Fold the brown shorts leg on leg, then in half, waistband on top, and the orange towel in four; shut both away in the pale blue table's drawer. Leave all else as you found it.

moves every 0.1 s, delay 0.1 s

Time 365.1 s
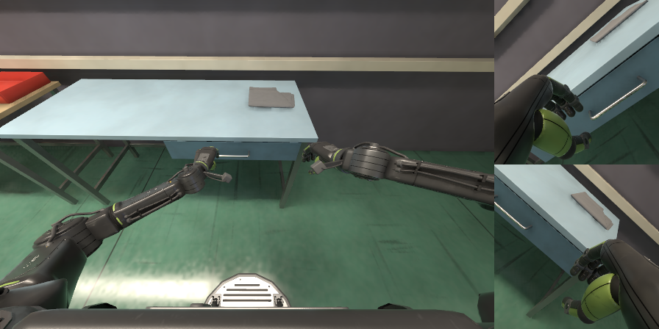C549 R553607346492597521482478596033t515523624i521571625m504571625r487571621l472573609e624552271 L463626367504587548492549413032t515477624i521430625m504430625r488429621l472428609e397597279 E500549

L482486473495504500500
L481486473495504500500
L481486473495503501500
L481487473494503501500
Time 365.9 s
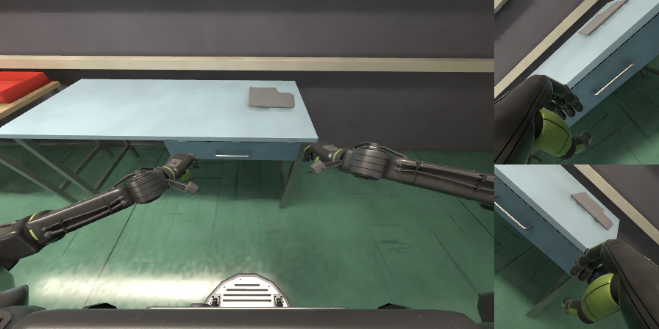C549 R553607346492597521481478596033t515523624i521571625m504571625r487571621l472573609e625552271 L449616345507593535482536408032t515477624i521430625m504430625r488429621l472428609e376579265 E500549

hold
hold
L500499499
hold
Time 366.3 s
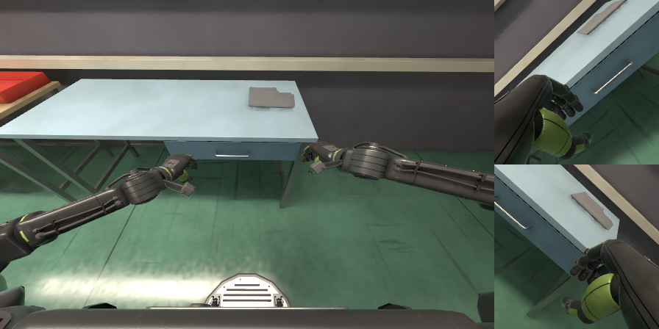C549 R553607346492597521481478596033t515523624i521571625m504571625r487571621l472573609e624552271 L448615344507594534481535408032t515477624i521430625m504430625r488429621l472428609e375577263 E500549

hold
hold
hold
hold
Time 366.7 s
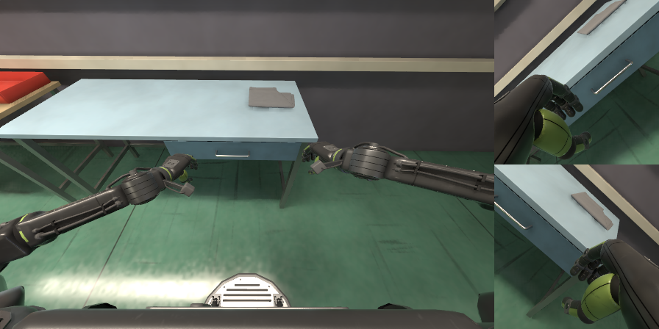C549 R553607346492597521481478596033t515523624i521571625m504571625r487571621l472573609e625552271 L448615344507594534481535408032t515477624i521430625m504430625r488429621l472428609e375577263 E500549

hold
hold
hold
hold
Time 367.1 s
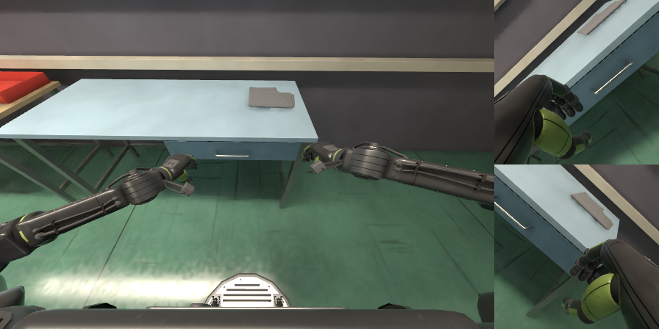C549 R553607346492597521482478596033t515523624i521571625m504571625r487571621l472573609e625552271 L448615344507594534481535408032t515477624i521430625m504430625r488429621l472428609e375577263 E500549

done
